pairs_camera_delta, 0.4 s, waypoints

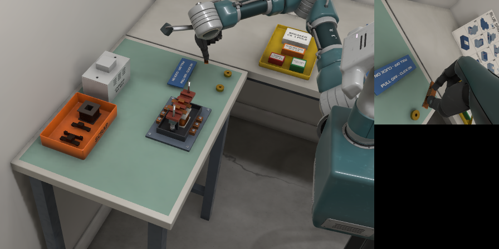R 55 -210 1416, 15 64 75, -3 -76 65, 4, tips 15 32 124, 16 58 125, 6 44 65, -10 42 57, -22 41 52. Base. Camera 977, 7 -70 -71

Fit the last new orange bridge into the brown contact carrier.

position x=-15 y=-8 z=-93 rotation rx=+4.1 ry=-13.1 rz=-18.5 grip=-4 thumb thumb_x=+1 thumb_y=+11 thumb_z=-3 index index_x=+2 index_y=-10 index_z=-3 middle middle_x=+0 middle_y=+0 middle_z=-2 ring ring_x=+0 ring_y=+1 ring_z=-1 little little_x=+0 little_y=+0 little_z=+0 | base forward=+0 left=+0 turn_left=+0.0
